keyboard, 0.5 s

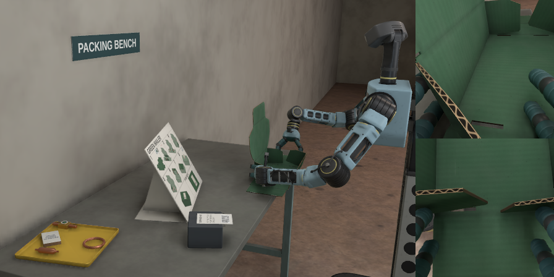R 409 667 2193, -18 87 -46, -93 1 38, 97, tips 18 -57 131, 19 56 131, -19 56 131, -19 -56 131. L 264 679 1977, 13 26 96, 98 9 -16, 85, tips 19 50 131, 19 -51 130, -19 -49 131, -19 49 131. Base. Camera 1493, 0 26 97, 100 -2 0

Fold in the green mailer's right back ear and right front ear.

R> a11 f7 s21 index 0 1 -1 L> x16 index 0 0 1
